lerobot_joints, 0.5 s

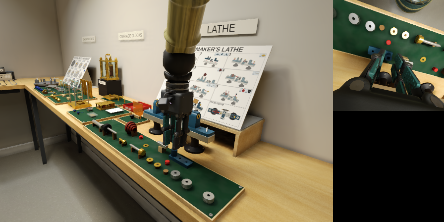R joints 131 24 24 108 -55 -43 50, 717 -202 62, 0 0 -100, 8 100 0, 27. Torso joints 689. Base. Camera 312 -523 305, 72 63 -29, 67 -74 3
{"j1.pos": 130.8, "j2.pos": 24.1, "j3.pos": 23.9, "j4.pos": 107.8, "j5.pos": -54.7, "j6.pos": -42.7, "j7.pos": 49.7, "grip.pos": 24, "t1.pos": 688.6, "forward.pos": 0.0, "left.pos": 0.0, "turn_left.pos": 0.0}

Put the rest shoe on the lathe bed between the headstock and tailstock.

{"j1.pos": 129.2, "j2.pos": 23.1, "j3.pos": 23.0, "j4.pos": 107.6, "j5.pos": -55.4, "j6.pos": -40.5, "j7.pos": 50.3, "grip.pos": 24, "t1.pos": 688.6, "forward.pos": 0.0, "left.pos": 0.0, "turn_left.pos": 0.0}
